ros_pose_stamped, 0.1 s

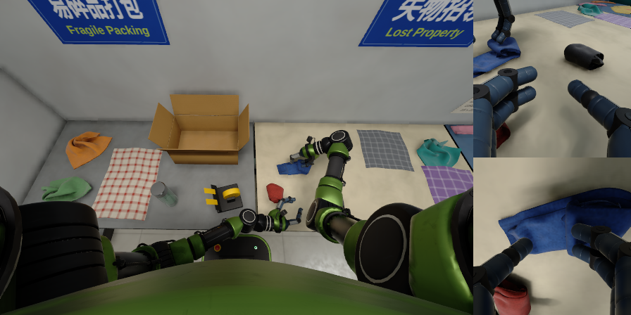R 516 -309 862, 2 20 -98, -6 -98 -21, 40, tips 0 -29 146, 12 28 147, -12 28 147. L 293 -257 890, 58 -78 -24, -80 -59 0, 32, tips 0 25 146, 12 -24 147, -12 -24 147. Base. Head 0 62. Camera 97 -1 1712, 47 0 -88, 0 -100 0
right_pose: {position: {x: 0.5162, y: -0.3093, z: 0.8624}, orientation: {x: -0.994, y: 0.030, z: -0.004, w: 0.103}}
right_gripper: {position: 0.0399}
right_thumb: {thumb_x: 0.0000, thumb_y: -0.0290, thumb_z: 0.1458}
right_index: {index_x: 0.0115, index_y: 0.0278, index_z: 0.1469}
right_middle: {middle_x: -0.0115, middle_y: 0.0281, middle_z: 0.1468}
left_pose: {position: {x: 0.2927, y: -0.2568, z: 0.8902}, orientation: {x: 0.704, y: -0.355, z: 0.550, w: 0.277}}
left_gripper: {position: 0.0318}
left_thumb: {thumb_x: 0.0000, thumb_y: 0.0251, thumb_z: 0.1456}
left_index: {index_x: 0.0115, index_y: -0.0236, index_z: 0.1468}
left_middle: {middle_x: -0.0115, middle_y: -0.0240, middle_z: 0.1465}
base: {forward: 0.0000, left: 0.0000, turn_left: 0.000}
head: {pan: 0.000, tilt: 1.084}

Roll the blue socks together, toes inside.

right_pose: {position: {x: 0.5152, y: -0.3325, z: 0.8716}, orientation: {x: -0.989, y: 0.074, z: -0.008, w: 0.125}}
right_gripper: {position: 0.0403}
right_thumb: {thumb_x: 0.0000, thumb_y: -0.0289, thumb_z: 0.1458}
right_index: {index_x: 0.0115, index_y: 0.0280, index_z: 0.1469}
right_middle: {middle_x: -0.0115, middle_y: 0.0280, middle_z: 0.1469}
left_pose: {position: {x: 0.2928, y: -0.2570, z: 0.8901}, orientation: {x: 0.703, y: -0.355, z: 0.550, w: 0.277}}
left_gripper: {position: 0.0325}
left_thumb: {thumb_x: 0.0000, thumb_y: 0.0259, thumb_z: 0.1459}
left_index: {index_x: 0.0115, index_y: -0.0237, index_z: 0.1469}
left_middle: {middle_x: -0.0115, middle_y: -0.0244, middle_z: 0.1464}
base: {forward: 0.0001, left: 0.0002, turn_left: 0.000}
head: {pan: 0.003, tilt: 1.083}
